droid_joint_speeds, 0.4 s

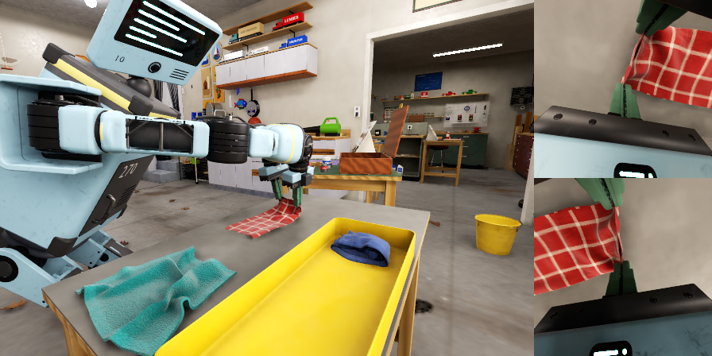R joints 118 2 -89 53 90 -78 -77, 631 30 56, 2 18 -98, 78 61 13, 2. L joints 120 28 -93 95 76 -80 16, 577 111 62, 19 -1 -98, -77 -62 -14, 2. Torso joints 294. Base. Camera 449 -815 302, 9 98 -18, 100 -9 -2

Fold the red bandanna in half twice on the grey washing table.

[-0.05, -0.17, 0.02, -0.33, -0.03, 0.09, -0.15, 0.99, -0.04, 0.00, -0.03, -0.13, -0.07, 0.05, -0.11, 1.00, 0.000, 0.000, 0.000, 0.000]
